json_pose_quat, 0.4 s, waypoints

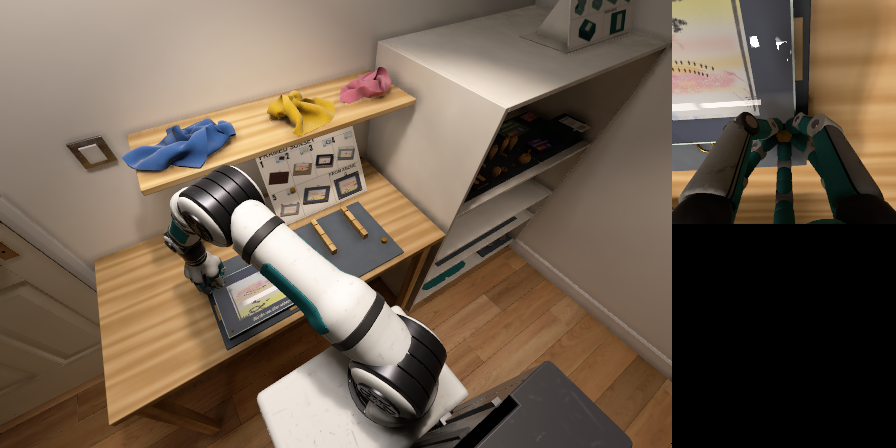R 618 242 46, 0 0 -100, 85 52 0, 16, tips 0 -16 146, 15 -5 146, 10 13 147, -9 13 146, -15 -4 147. Base. Head -32 50. Camera 9 148 910, 54 -34 -77, -53 -85 0
{"arm": {"position": [0.618, 0.242, 0.046], "rotation": [0.001, 0.490, 0.872, 0.000], "gripper": 0.016, "thumb": [0.000, -0.016, 0.146], "index": [0.015, -0.005, 0.146], "middle": [0.010, 0.013, 0.147], "ring": [-0.009, 0.013, 0.146], "little": [-0.015, -0.004, 0.147]}, "base": [0.000, 0.000, 0.000], "head": [-0.559, 0.874]}

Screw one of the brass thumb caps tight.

{"arm": {"position": [0.618, 0.243, 0.045], "rotation": [0.001, 0.804, 0.594, 0.000], "gripper": 0.001, "thumb": [0.000, -0.008, 0.142], "index": [0.004, -0.001, 0.140], "middle": [0.001, 0.003, 0.139], "ring": [-0.002, 0.003, 0.139], "little": [0.000, -0.001, 0.139]}, "head": [-0.557, 0.875]}
